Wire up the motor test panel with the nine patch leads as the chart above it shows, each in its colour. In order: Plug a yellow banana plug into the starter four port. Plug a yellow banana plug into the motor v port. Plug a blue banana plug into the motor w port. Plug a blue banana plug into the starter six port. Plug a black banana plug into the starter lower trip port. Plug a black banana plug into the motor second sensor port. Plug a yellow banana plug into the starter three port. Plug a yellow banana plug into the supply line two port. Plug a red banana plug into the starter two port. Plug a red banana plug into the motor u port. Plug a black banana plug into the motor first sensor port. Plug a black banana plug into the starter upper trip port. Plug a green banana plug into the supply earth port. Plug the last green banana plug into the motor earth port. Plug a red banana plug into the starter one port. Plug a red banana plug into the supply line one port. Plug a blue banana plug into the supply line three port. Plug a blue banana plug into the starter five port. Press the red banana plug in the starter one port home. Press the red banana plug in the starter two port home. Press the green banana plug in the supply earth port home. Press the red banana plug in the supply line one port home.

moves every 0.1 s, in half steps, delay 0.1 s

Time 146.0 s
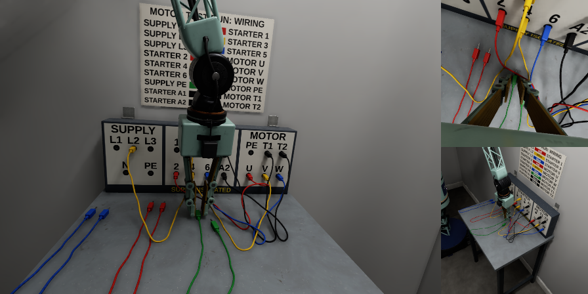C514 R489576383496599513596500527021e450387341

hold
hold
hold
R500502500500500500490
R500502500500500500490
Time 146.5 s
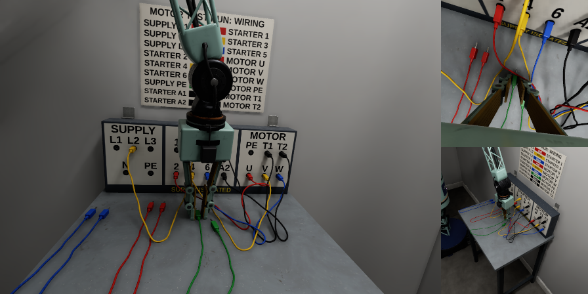C514 R489577383496599513597500526021e450387342

R500502500500500500490
R500502500500500500483
hold
hold
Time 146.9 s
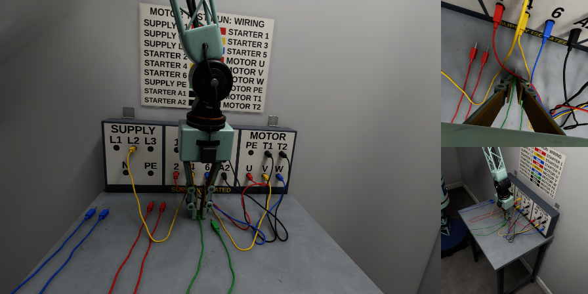C514 R489577383496599513597500526012e450387342

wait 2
R494496491
R488490481
R482490471
R478494466
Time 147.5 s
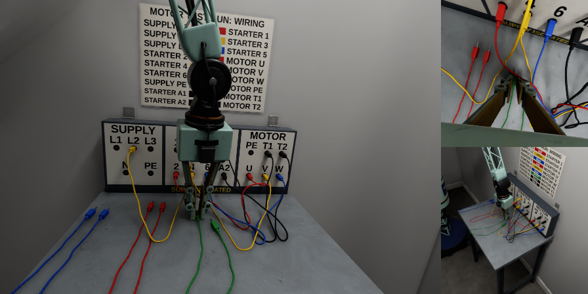C514 R487576380497599513597500526012e449385340

R480490471
R485476480
R487448494
R483428507
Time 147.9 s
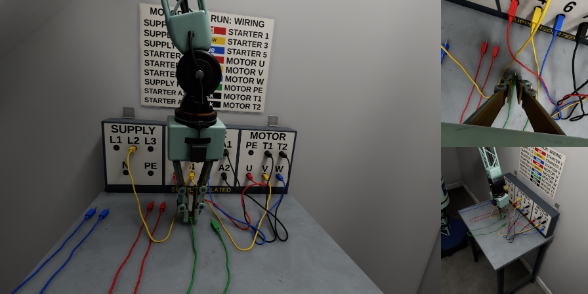C514 R484572375497599514597499526012e446379336

R466422522499504503500
R446434537499510503500
R428462551498512501500
R416488558500512500500
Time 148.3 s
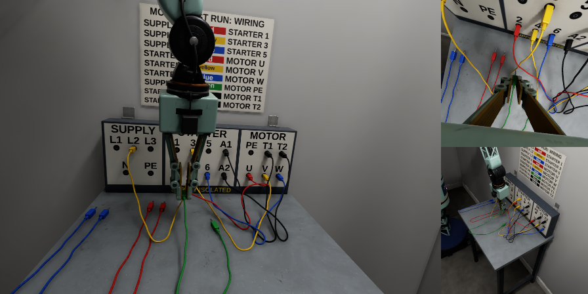C514 R476558380497599514598500521012e433368337

R411510562501512502500
R412518559502512504500
R422516558
R434514550501504502500
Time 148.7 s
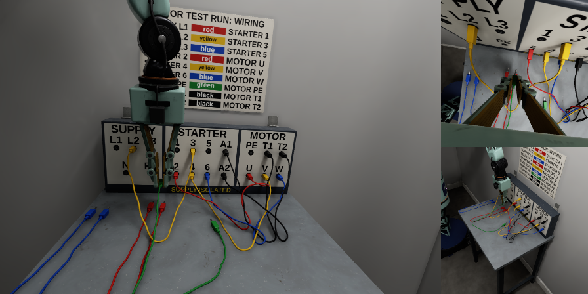C514 R458559393499599513599499513012e423368349

R456510540
R475506529
R489502520
R494500513
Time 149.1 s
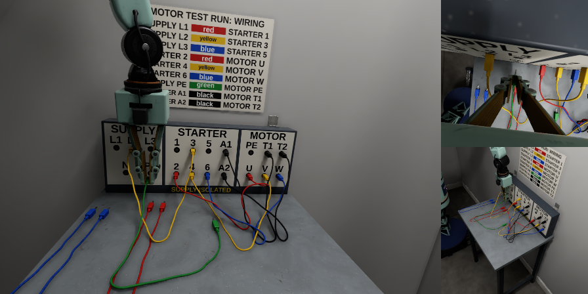C514 R449561400499599513599499512012e419369354

hold
R501500502503500501500
hold
hold
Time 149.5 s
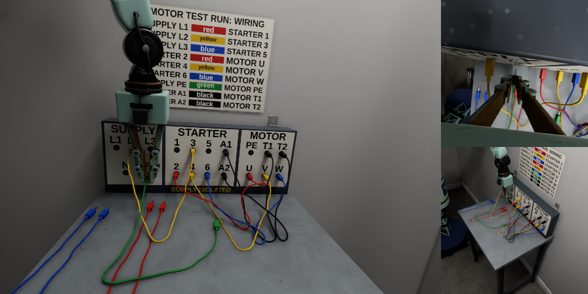C514 R449561401498599514599500512012e419369354

R499500507
R497500514
R497500519
R497500519502500499500
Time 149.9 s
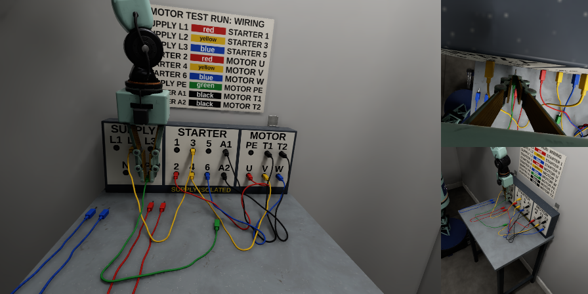C514 R449561403498599514599500512012e419370355

R499500518
R499500518
R497500520
R497500520
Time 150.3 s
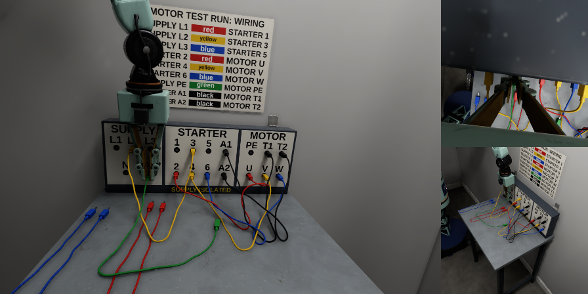C514 R448561407499599515599500511012e418371357

R499500518
R499500518
R500500511
R501500497
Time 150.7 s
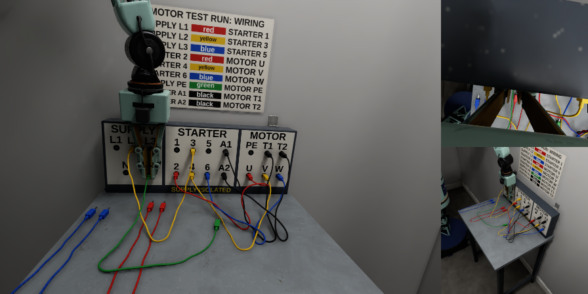C514 R448561409498599514599500512012e417371358

hold
hold
hold
hold
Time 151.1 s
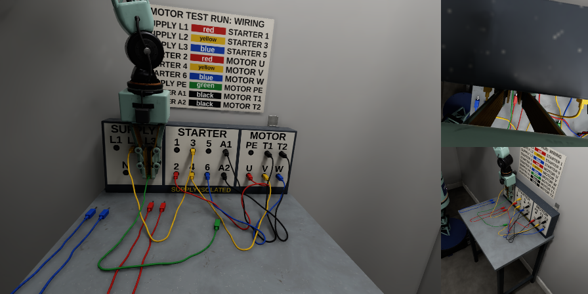C514 R448561409498599514599500512012e417371358

hold
hold
R501500497498500501510
hold
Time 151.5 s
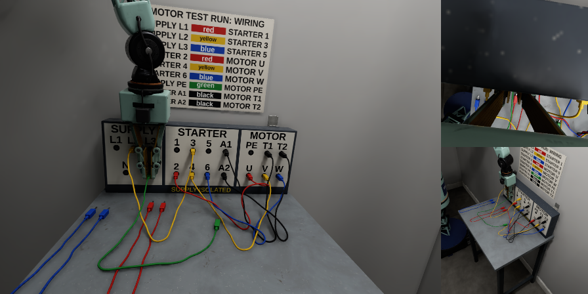C514 R448561409498599514599500512013e417371357

hold
hold
R499492498
R500474496
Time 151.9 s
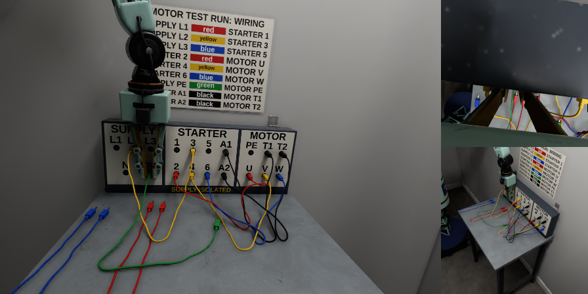C514 R448561408498599514599500512022e417371357

R506454489
R522442480
R546448469500502500500
R572460454500506500500
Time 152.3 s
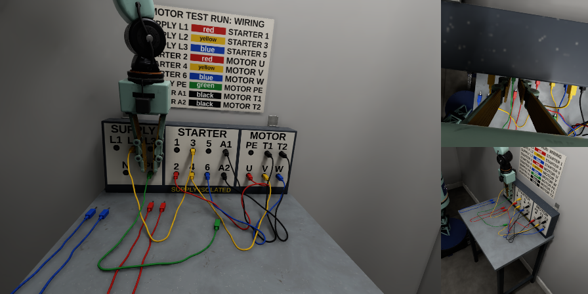C514 R451552406499599515599500511022e416364349

R588478441498510501500
R597490435498514501500
R597500435498516501500
R594506434497516499500
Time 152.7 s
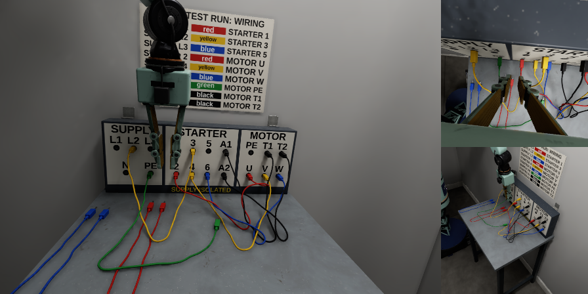C514 R469547394499599515600501504022e426363339

R595514436497516497500
R593524436498514496500
R589538438498510496500
R581556444499506498500
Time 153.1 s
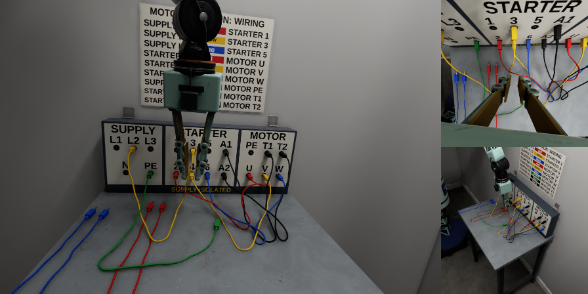C514 R488551380500599515600501494022e438368331

R567568453
R549578467
R529572480
R511556491
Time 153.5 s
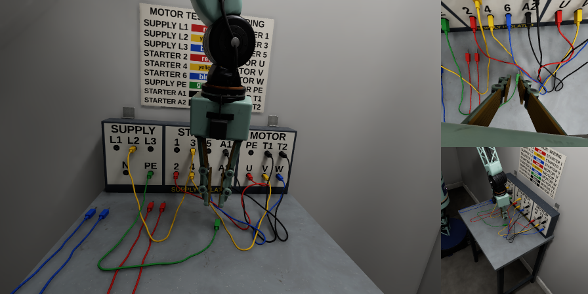C514 R501565371499599515600502492022e451380329

R503540497
R500524500
R500514500
hold
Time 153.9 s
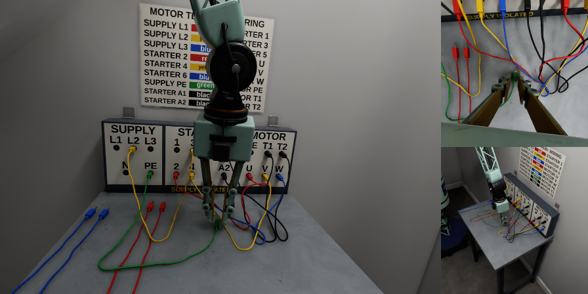C514 R502572371501599514600501492022e454384331

hold
hold
R500512500
R500522500499502498500
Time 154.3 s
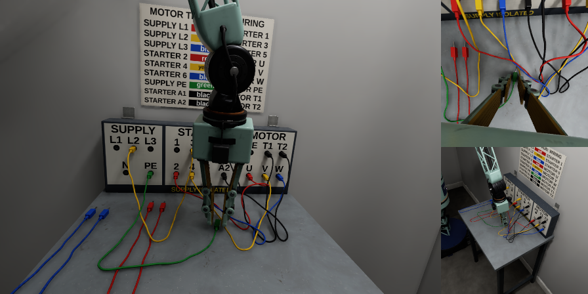C514 R502572371501599514600500492022e454384331

R500522500
R500512500
R500504500500500500500
hold
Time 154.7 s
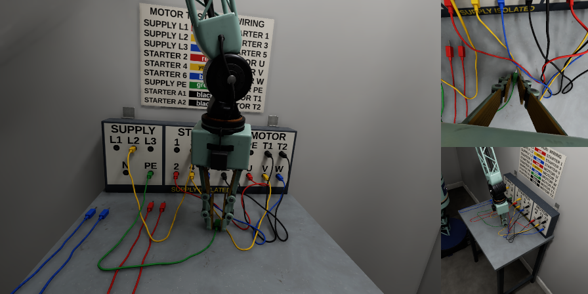C514 R502576371502599514600500491022e455387332

hold
R500500500500500500478
hold
hold
hold
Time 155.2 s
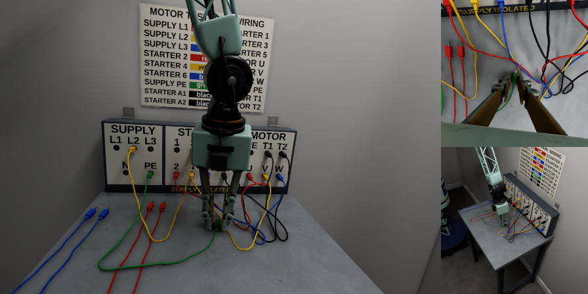C514 R502576371501599514600500491018e455387332

hold
hold
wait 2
R500494489
R498488479
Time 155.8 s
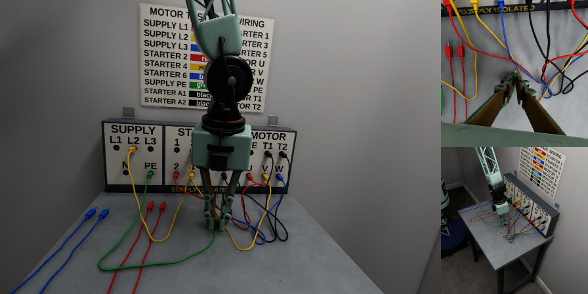C514 R502576370501599514600500491012e455386332

R498480475
R500474478
R500454489
R503428501
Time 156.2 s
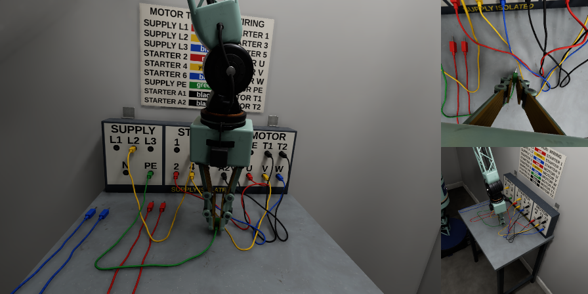C514 R502570366502599515600499491012e453381328

R509408516498496501500
R518404527498494501500
R528412543499490503500
R540420557499486503500
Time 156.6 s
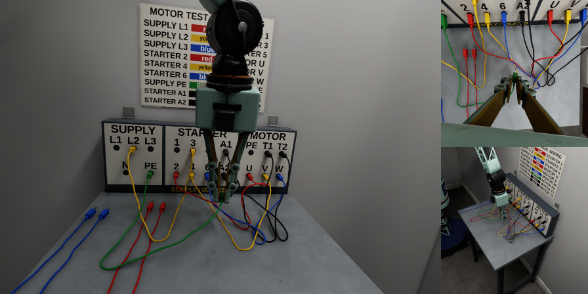C514 R505551371501599514600499495012e445371325

R551440572501482502500
R556458581500482500500
R559474588502484499500
R561486592504486498500
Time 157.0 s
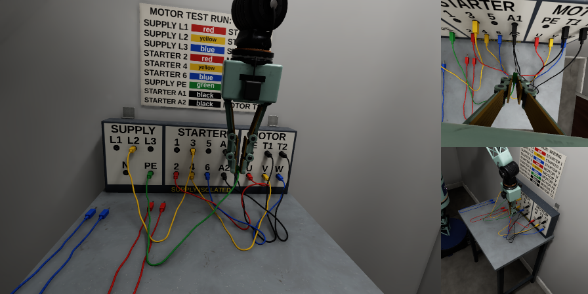C514 R516541386498599512600501507012e446375331

R560492590504490498500
R556494585505494496500
R545498568
R533502549
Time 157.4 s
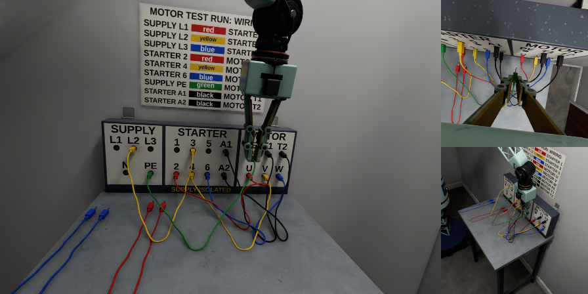C514 R527539403497599512599501512012e450385339

R516508534
R504510526
R499508518
R498504512
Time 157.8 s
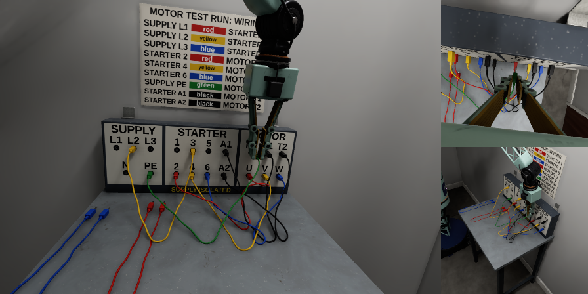C514 R529540408499599514599500512012e451388342

hold
hold
hold
R499502507
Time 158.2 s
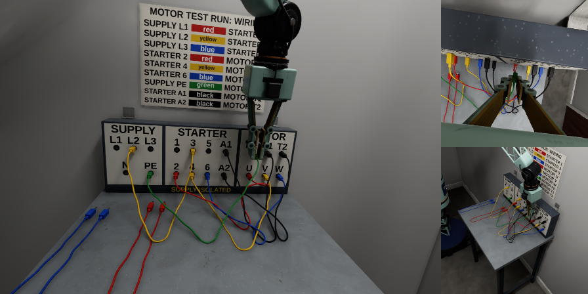C514 R529540409499599514599500512012e451389342

R496502517
R495502519
R497500519
R500498515
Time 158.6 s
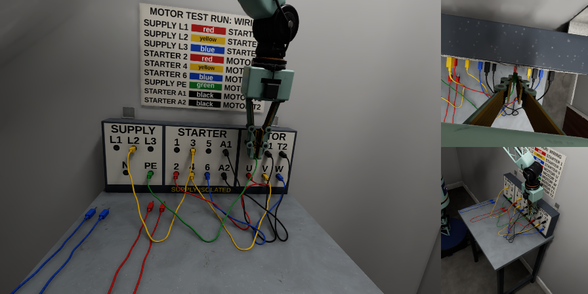C514 R528541412499599514599500512012e450390344

R499500520
R497502519
R496500521
R497500519
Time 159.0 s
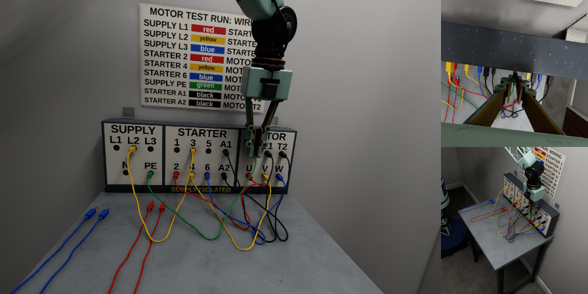C514 R528541415499599513599500511012e450391346

R497502519
R498502512
R499502498
R500502496
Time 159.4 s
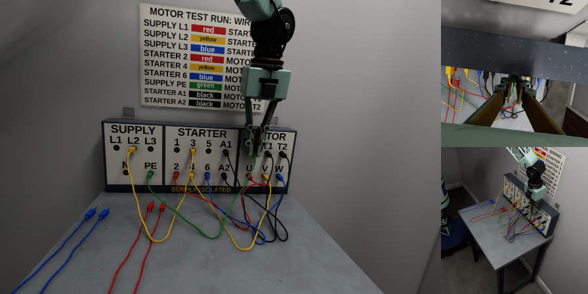C514 R528541417499599514599499512012e450391346

hold
hold
R497500499498498501510
hold
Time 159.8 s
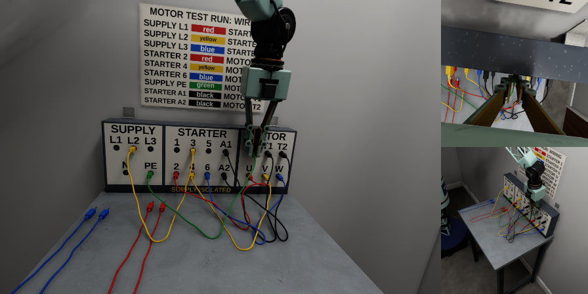C514 R528541417499599514599500512012e450391346

hold
hold
R502498499
R501484497
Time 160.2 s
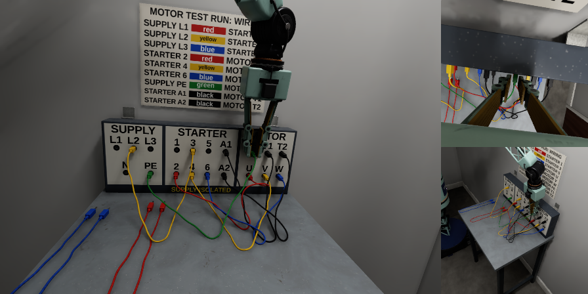C514 R528540416498599514599500512022e450391346

R500468494
R490464491
R476474488500500500478
R447488481
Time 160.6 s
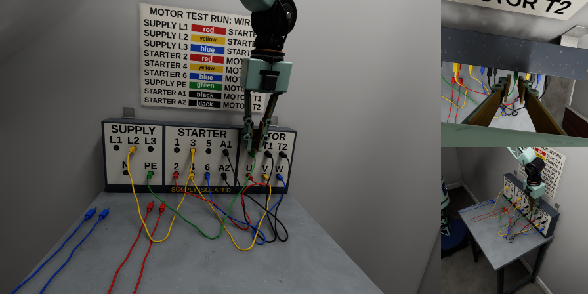C514 R525535414499599514599500512022e447386344

R422492471500502500500
R401494464
R396498462
R394502461
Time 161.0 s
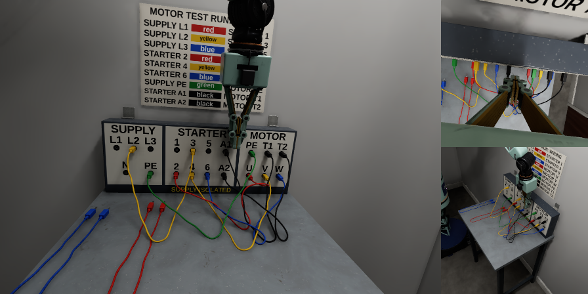C514 R507534408500599515599498511000e437373340

R394502461497502503500
R394504463
R394510461
R396520462
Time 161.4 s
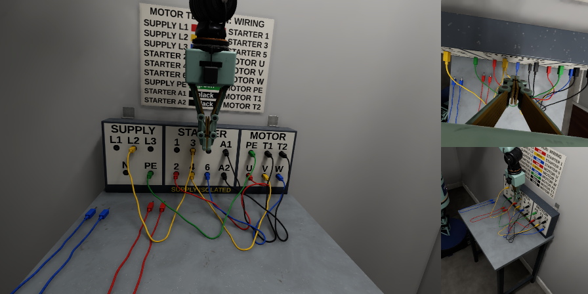C514 R485535400501599515599498510000e426362337

R401532464498500505500
R414556468
R431576474
R457594485497500503500
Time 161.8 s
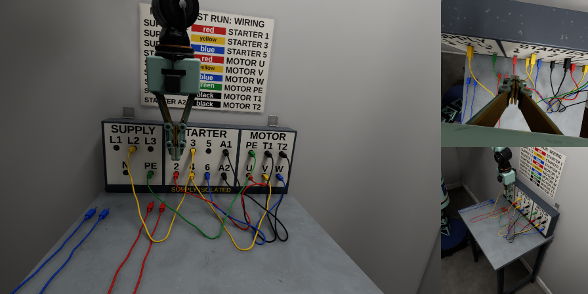C514 R467545394500599515600498510000e422361339

R480596493
R495590498
R499580498
R499570498
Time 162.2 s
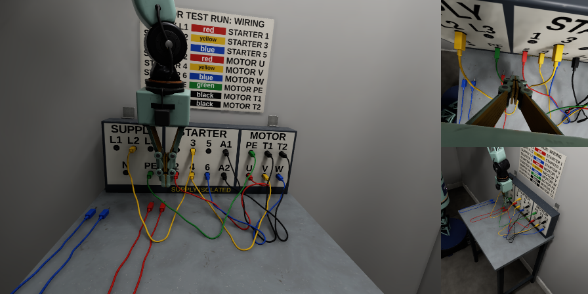C514 R465564393499599513600500510000e430373348

R498560496500500500521
R495538489
R492518480
R492502480
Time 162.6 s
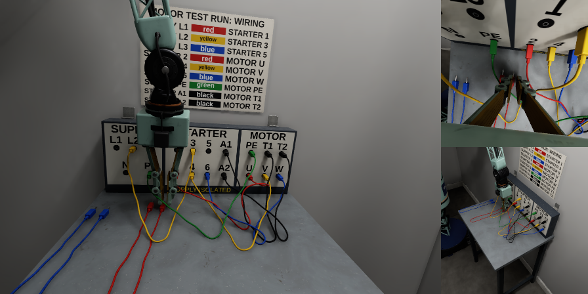C514 R464573391499599513600500510021e434379351

R494500485
hold
hold
R500500500500500500500
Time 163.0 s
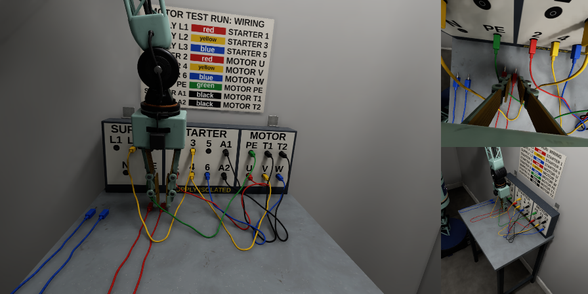C514 R463573389499599514600500510021e434378350

hold
hold
R500512500500502500500
R500524500
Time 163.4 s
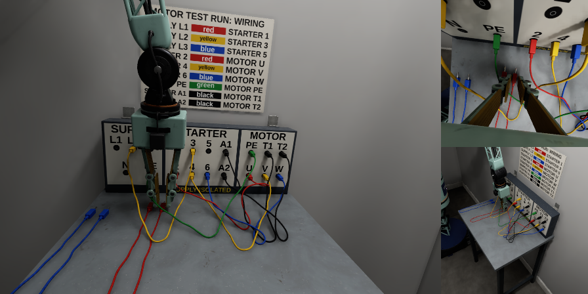C514 R463573389499599514600500509021e435379350

R500526500500502500500
R498516501
R498506501
hold
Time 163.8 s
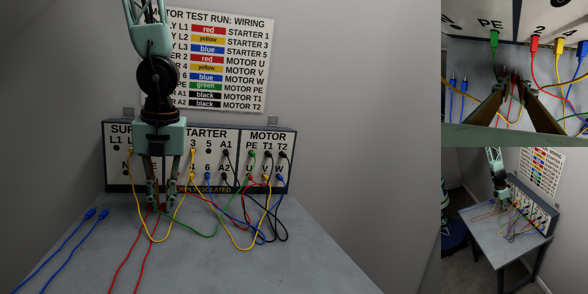C514 R463577389499599514600500508021e436381352

hold
R500502500500500500490
R500502500500500500490
R500502500500500500490
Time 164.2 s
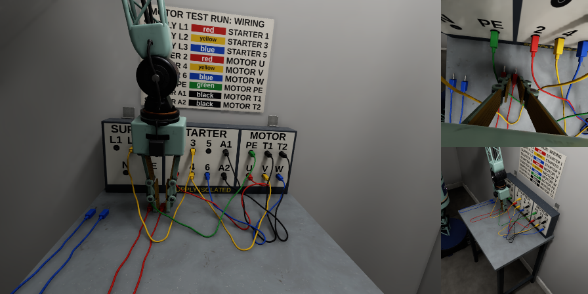C514 R463577389499599513600500508013e436381352

R500502500500500500487
hold
hold
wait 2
R506494509
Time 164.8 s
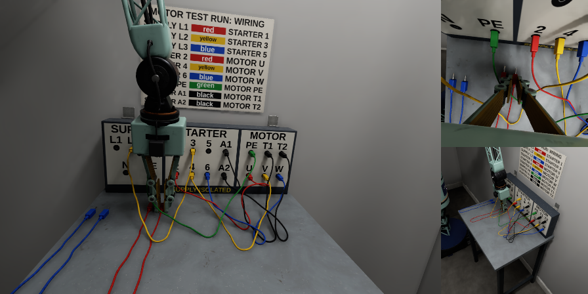C514 R463577389499599513600500508012e436381352

R510486515
R510472515
R506456509
R502430504
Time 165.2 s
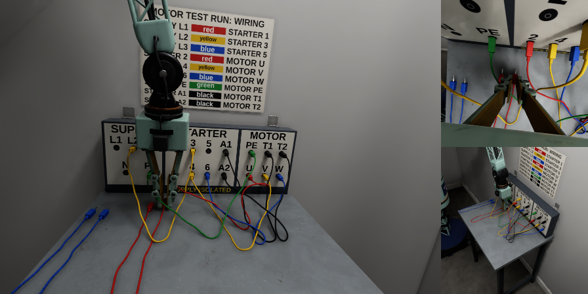C514 R465572391499599513600500508012e434378350

R502410504502498499500
R507400512501496502500
R514402524499494503500
R519414536
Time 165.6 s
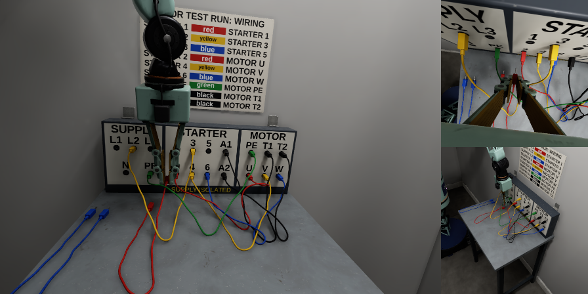C514 R466552394499599514599500511012e425365343

R520432544
R514454540500498500500
R509474533
R502490521
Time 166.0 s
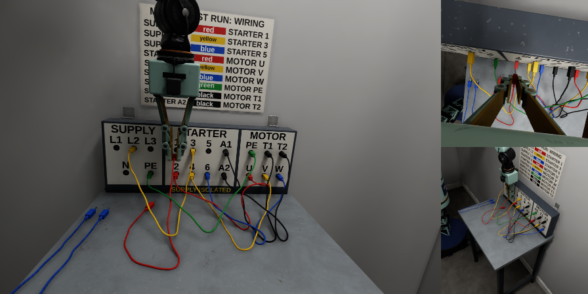C514 R469541402498599513599500512012e421362342

R499498513
R499500507
hold
hold
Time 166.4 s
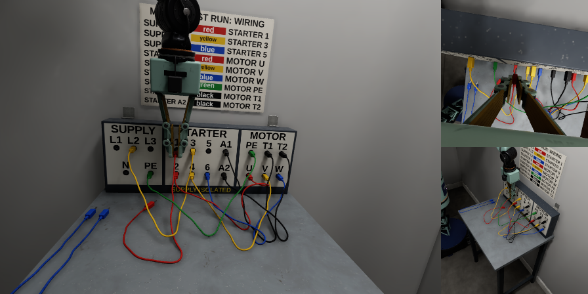C514 R469541403499599514599500512012e421362343

hold
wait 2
R499500507
R497502514503500501500
R496502517
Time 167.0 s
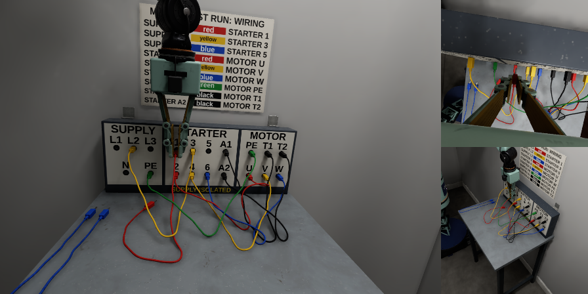C514 R469541404498599514599500512012e421362343

R498500516
R499498518
R499500518
R497500520
